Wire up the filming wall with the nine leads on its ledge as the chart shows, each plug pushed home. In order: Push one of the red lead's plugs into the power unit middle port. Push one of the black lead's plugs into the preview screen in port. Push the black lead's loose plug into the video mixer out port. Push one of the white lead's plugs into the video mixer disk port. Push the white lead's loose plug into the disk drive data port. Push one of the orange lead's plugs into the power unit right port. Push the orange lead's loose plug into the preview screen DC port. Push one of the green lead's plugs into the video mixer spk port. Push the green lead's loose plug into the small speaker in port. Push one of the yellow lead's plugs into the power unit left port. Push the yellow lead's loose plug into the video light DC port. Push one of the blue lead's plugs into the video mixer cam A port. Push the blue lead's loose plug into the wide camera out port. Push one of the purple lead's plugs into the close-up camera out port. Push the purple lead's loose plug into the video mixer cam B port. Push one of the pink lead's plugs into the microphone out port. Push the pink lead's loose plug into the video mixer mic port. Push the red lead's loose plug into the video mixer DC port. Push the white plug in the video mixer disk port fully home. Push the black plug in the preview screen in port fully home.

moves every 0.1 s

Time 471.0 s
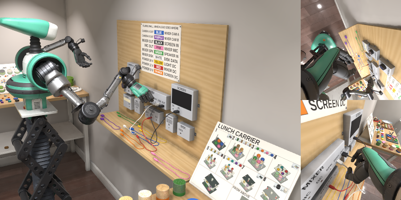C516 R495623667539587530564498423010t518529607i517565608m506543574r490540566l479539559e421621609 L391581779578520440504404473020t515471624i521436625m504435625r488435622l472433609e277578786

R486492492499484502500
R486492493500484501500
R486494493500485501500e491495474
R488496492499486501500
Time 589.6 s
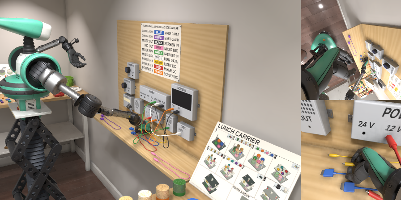C516 R483686705479585548592500540010t518529606i518564608m507543574r490540566l479539559e422612611 L382581777579520442505404473020t515471624i521436625m504435625r488435622l472433609e268578781

Rt499504500i500496500
R500503499t500505500i501495500
Ri501495500
Ri501495500
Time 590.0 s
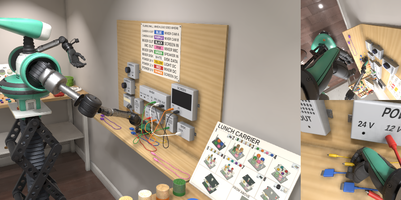C516 R483686705479585548592500540004t518533607i518561608m507543574r490540566l479539560e422612611 L382581777579520442505404473020t515471624i521436625m504435625r488435622l472433609e268578781

Rt499502500i500495500
Rt499502500i500495500
Rt500504497i501494496l500500499
Rt501514492i503485491m500500497r500500497l500500498
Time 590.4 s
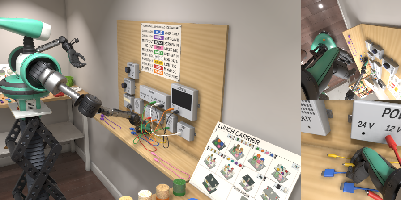C516 R483685705479585548592500540002t518534607i518557608m507543574r490540566l479539559e423612611 L382581777579520442505404473020t515471624i521436625m504435625r488435622l472433609e268578781

R497502498t502522485i505479484l500500497
R492498496t502523485i504479485m500500497r500500497
R487492493m500500497r500500497l500500497
R483484491m500500497r500500497
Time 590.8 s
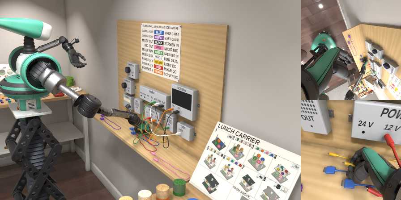C516 R481685704479585548592500540000t519535606i519556607m507543570r490540563l479539557e422611607 L382582777579520442505404473020t515471624i521436625m504435625r488435622l472433609e268578781

R481478490t502522486i504479486m500500497r500500497l501501498
R481477489t502523484i504478484m500500497r500500497l501501498
R484479491i505478484m500500497l500501498
R490488495m500500497r499501498l500500498
